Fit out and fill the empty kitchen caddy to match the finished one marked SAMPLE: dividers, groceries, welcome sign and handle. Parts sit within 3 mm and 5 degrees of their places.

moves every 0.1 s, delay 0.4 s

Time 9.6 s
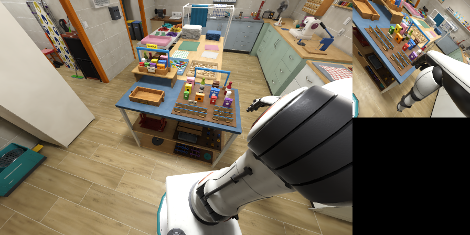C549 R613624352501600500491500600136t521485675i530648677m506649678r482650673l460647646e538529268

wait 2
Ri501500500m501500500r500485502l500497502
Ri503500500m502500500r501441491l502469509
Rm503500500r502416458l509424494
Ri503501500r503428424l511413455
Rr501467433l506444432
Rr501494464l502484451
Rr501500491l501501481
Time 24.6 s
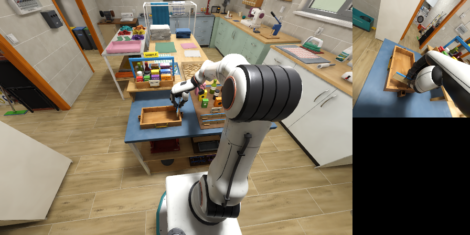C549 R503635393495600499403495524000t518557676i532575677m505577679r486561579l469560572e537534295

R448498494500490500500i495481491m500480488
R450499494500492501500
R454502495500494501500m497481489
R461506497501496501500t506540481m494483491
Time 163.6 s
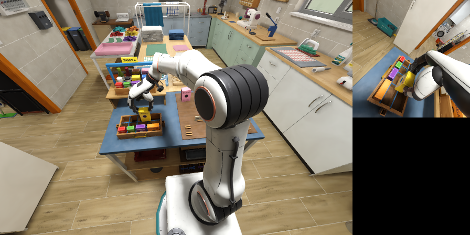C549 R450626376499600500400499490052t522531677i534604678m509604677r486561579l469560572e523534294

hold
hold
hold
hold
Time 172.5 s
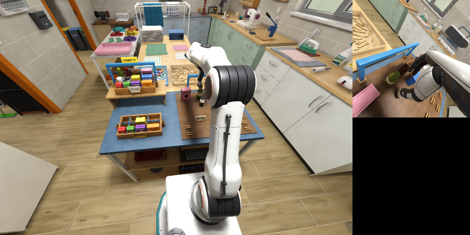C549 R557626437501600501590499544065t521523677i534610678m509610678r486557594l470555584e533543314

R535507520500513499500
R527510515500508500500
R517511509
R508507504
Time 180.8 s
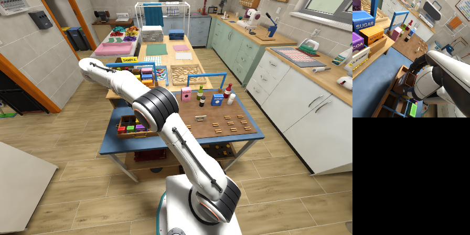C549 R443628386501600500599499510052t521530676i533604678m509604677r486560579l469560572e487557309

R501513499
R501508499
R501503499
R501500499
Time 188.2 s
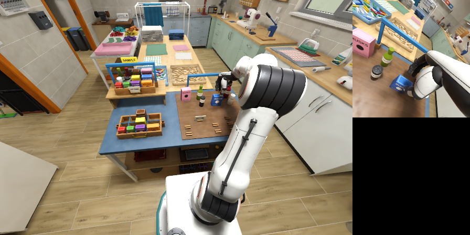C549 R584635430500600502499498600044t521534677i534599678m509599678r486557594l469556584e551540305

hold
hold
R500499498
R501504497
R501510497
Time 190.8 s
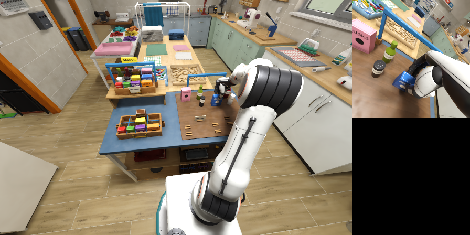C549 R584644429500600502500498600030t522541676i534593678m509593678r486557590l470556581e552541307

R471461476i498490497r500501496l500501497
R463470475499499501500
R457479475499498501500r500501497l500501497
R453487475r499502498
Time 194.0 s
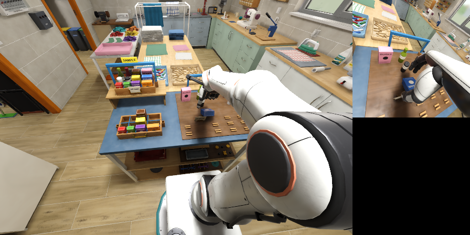C549 R545627396487599511555498584084t521514677i534619678m509619678r486557594l470555585e534529262

R508505495503517502500
R507505495503517502500
R507506495503517502500
R508506495503517502500
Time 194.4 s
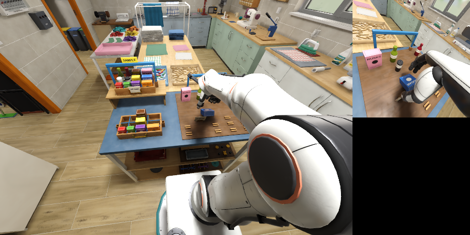C549 R548629394485597519575499566084t521514677i534619678m509619678r486557594l470555585e535529261

R508506495504517502500
R508507495504518502500
R508509495504517501500
R508509495504516501500
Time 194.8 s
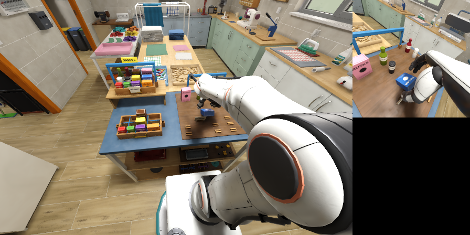C549 R551631393487595527589499545084t521514677i534619678m509619678r486557594l470555585e535529262

R508510494503515501500
R509512495503513501500
R508515496502508500500
R507517496
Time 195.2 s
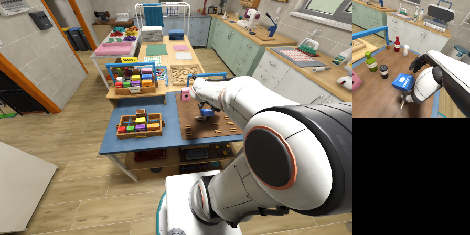C549 R555634391493593536598499521084t521514677i534619678m509619678r486557594l470555585e535529265

R505512497
hold
hold
hold
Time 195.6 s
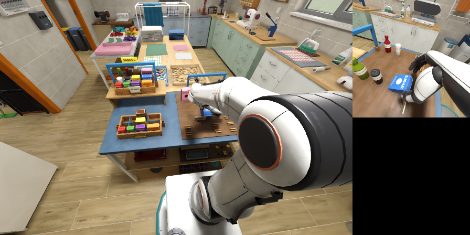C549 R559640390498591541600500505084t521514677i534619678m509619678r486557594l470555585e534529269

hold
hold
R501500500
hold
R501500500
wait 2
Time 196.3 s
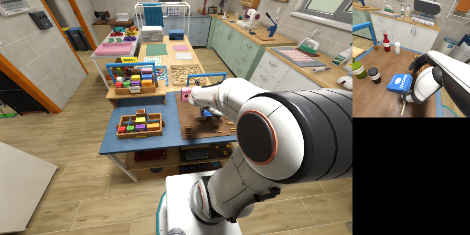C549 R559642389498591540600500505084t521514677i534619678m509619678r486557594l470555585e534529271

R499506502
R499513505499500500500
R499516508
R499516509
R499515506
R500513503
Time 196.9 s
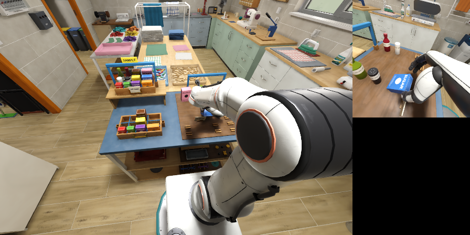C549 R559643390498591540600500505084t521514677i534619678m509619678r486557594l470555585e534529272

R500507501
R500502500
hold
hold
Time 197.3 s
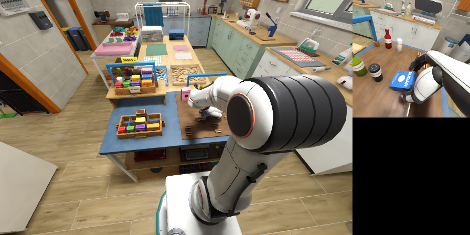C549 R559651393498592539600500505084t521514677i534619678m509619678r486557594l470555585e534530280

Rt500506500i500495500m500495500
hold
Rt500506500i500495500m500495500
Rt500504500i500495500m500495500
Rt500504500i500495500m500495500
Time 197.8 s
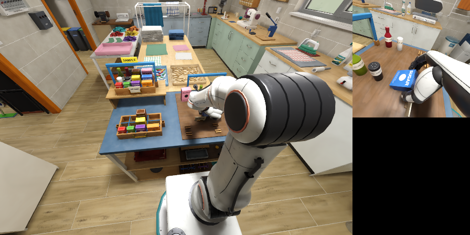C549 R559653393498592539600500505084t521514677i534619678m509619678r486557594l470555585e533531282

Rt500499500i500499500m499500500
Rt500507499i499497499m500498499r500500498l501500499
Rt501515498i499494499m500494498r500500496l501501496
Rt501521497i499491499m500491498r500500496
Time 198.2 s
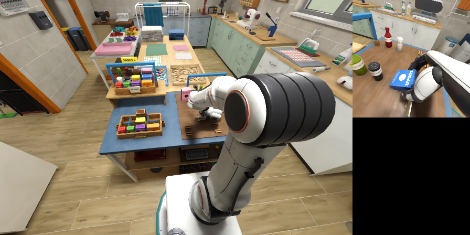C549 R559653393498592539600500505072t521520677i534614678m509614678r486557594l470555585e533531282

Rr500500496l501501496
R501495500499500500500t501520497i499489499m500489498r500500496l501501496
R501489501497500500500r500501496
R502485504493500499500r500501496l500501497
R503487507489500499500r500501496l500501497
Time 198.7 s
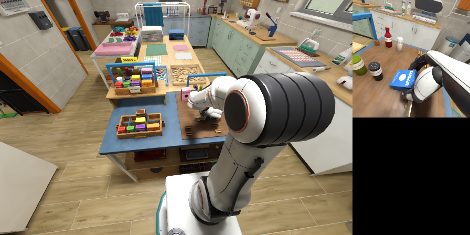C549 R559653393498592539600500505069t521522676i533612678m509612677r486557590l470556581e533531282

R502490510485500499500
R502492511483499499500r500501496l500501497
R502492512483499499500
R503493511483499499500
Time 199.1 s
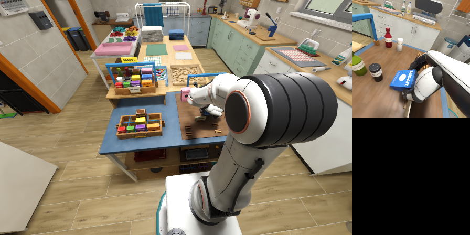C549 R559649394499594534600499505068t521522676i533612678m509612677r486558586l470557577e533531282

R502494510483499499500r499502498l500501499
R502495510482499499500
R502496511483499498500
R502496511483499498500
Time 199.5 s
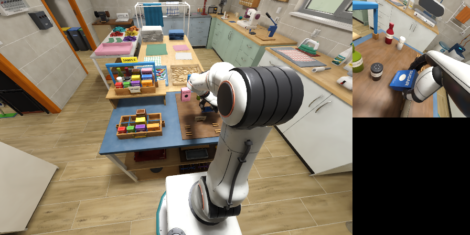C549 R560646397500599511600500506068t521522676i533612678m509612677r486559581l469559574e533533293

R502496510483499499500
R503496511483499499500
R503498511484499498500
R503499511485499498500
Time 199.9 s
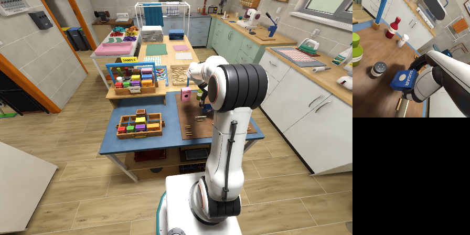C549 R562644401501599484600500507068t521522676i533612678m509612677r486560580l469560573e532540309

R502502510488499499500
R502505507492499500500
R502506503496500500500
hold
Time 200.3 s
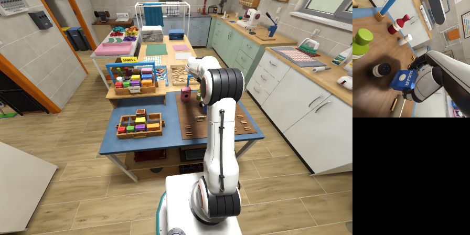C549 R563642404503591459600500508068t521522676i533612678m509612677r486560580l469560573e532551324

hold
R500498499500499500500
hold
hold
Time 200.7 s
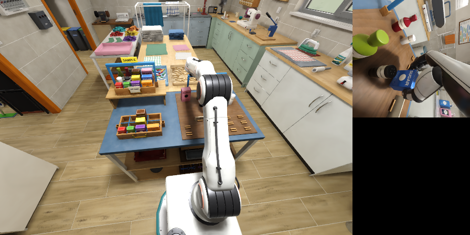C549 R563644407504585447600500508068t521522676i533612678m509611677r486560580l469560573e532560333

R501503498
R501508497501500500500
R500510498
R500508499501499500500
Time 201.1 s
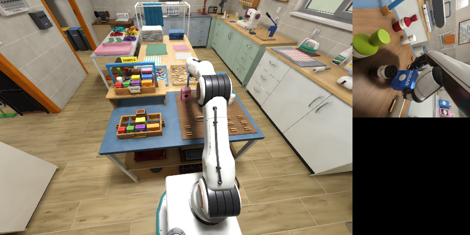C549 R563644407504585447600500509068t521522676i533612678m509611677r486560580l469560573e532560333

R500506499
R500503499501500500500
hold
hold
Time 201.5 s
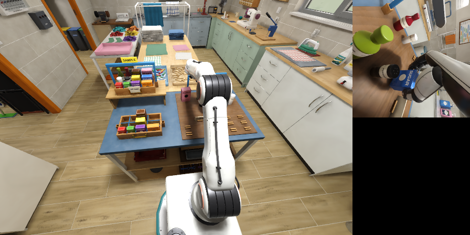C549 R564647406505585448600500509068t521522676i533612678m509611677r486560580l469560573e532560333

R500501499t501515498i500492499m499492499
Rt500505500i500497500m500497500
Rt500499500i500501500m500501500
Rt500499500i500502500
Rt501499500i500502500m500502500
Rt501498500i500502500m500502500
Rt501494500i500505500m500506500r500499502l500499502
Rt500493500i500506500m500507500r501496504l500500504
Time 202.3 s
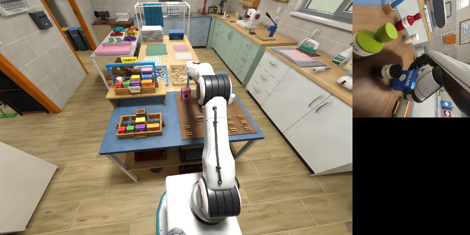C549 R564649407505586449600500509070t520520676i533612678m509612678r486560580l469560573e532561334

Rt500495500m500505500r500498508l500498505
Rr500499506l501497508
Rr500500505
Rr500500503l501499503
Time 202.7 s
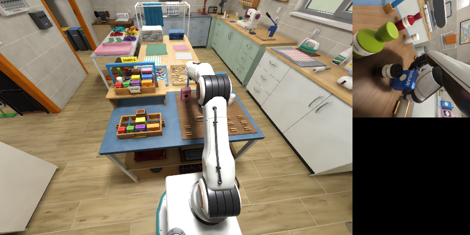C549 R563650406505586448600500509076t521518676i533615678m509616678r486560580l469559573e532561334

R500498499r500500503l501500502
R500493503r500500503l501500502
R500488507r500500503
R499484508r500500503l500499502
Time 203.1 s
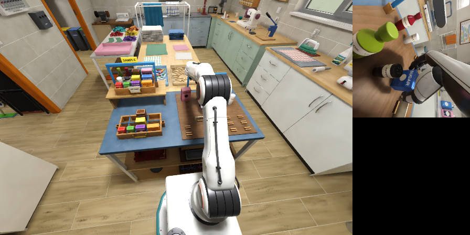C549 R563650406505586448600500509086t521513676i533620678m509620678r486557588l469556581e532561334

R499482507
R499482505
R500486502
R501491500
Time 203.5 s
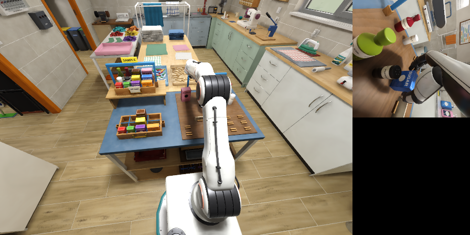C549 R563647408505586449600500509086t521513676i533620678m509620678r486557592l470556584e532561334

hold
hold
hold
R500497498501497500500t500506500i500494500m500495500
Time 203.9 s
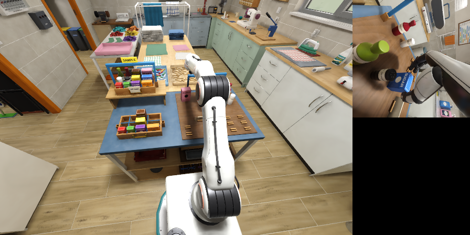C549 R563640411505586449600500509086t521513676i533620678m509620678r486557594l469555585e531562335

R500495496502494500500t500512500i500489500m500489500
R499494495503491500500t500512500i500488500m500488500
R499495496505488501500t500511500i500488500m500488500
R499495496506485501500t500509500i500489500m500488500
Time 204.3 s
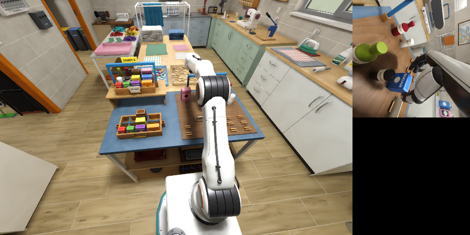C549 R563639411505586449600500510086t521513676i533620678m509620678r486557594l469555585e532562335

R499495496506483502500t500509500i500495500m500495500
R499495496506482502500t500502500i500496500m500495500
R500495496507482503500t500502500i500498500
R500495495507482503500i500498500m500499500
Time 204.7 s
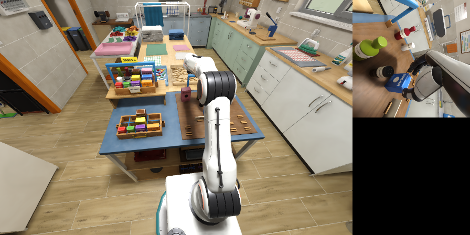C549 R563638410512588454597500525058t521526676i533605678m509606678r486557594l469555585e531554328

R500495495506482504500t501508499i500496499m500497499r500500498l501501497
R500496495506482504500t500501500i500499500m500499500r499500500l501500500
R501496496506483504500t500507499i500496499m500496499r500500498l501500498
R501496496506483505500t499498501i500502501m500501501r500500501l500500501
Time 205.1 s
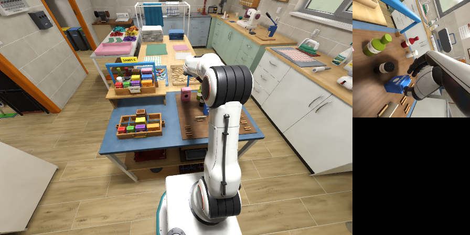C549 R563636409520592466586500550046t521532677i533599678m509599678r486557594l469555585e531543314

R501495496505482505500
R502495495504482506500
R502496496504482506500
R502496496504482506500
